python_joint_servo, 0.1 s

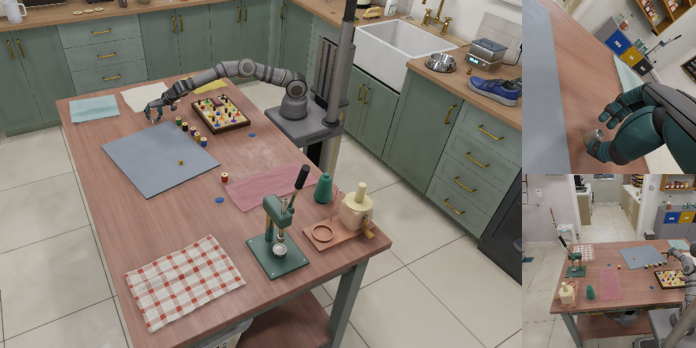R joints 29 64 35 47 -72 36 53, 723 -204 26, 19 -12 -97, 82 -52 23, 26, tips 13 20 105, 20 58 106, 5 59 105. Torso joints 522. Base. Camera 1108 1440 1084, -39 -65 -65, -87 49 4
arm.servo_j([0.505, 1.116, 0.612, 0.826, -1.249, 0.632, 0.928])
arm.gripper.move(0.026)
arm.move_thumb(0.013, 0.020, 0.105)
arm.move_index(0.020, 0.058, 0.106)
arm.move_middle(0.005, 0.059, 0.105)
torso.move(0.522)
base.move(0.000, 0.000, 0.000)

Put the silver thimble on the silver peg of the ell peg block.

arm.servo_j([0.503, 1.119, 0.597, 0.842, -1.258, 0.613, 0.952])
arm.move_thumb(0.013, 0.021, 0.105)
